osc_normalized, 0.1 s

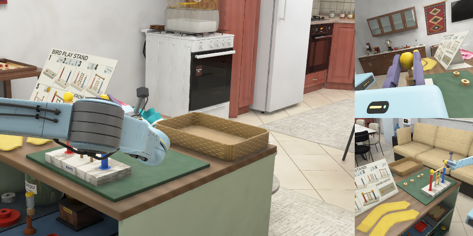R 538 -66 996, 3 88 48, 100 -3 1, 25. Camera -306 -1060 1311, 72 64 -27, 67 -74 3

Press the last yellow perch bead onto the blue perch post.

[0.002, 0.002, -0.019, 0.000, 0.000, 0.000, 1.00]
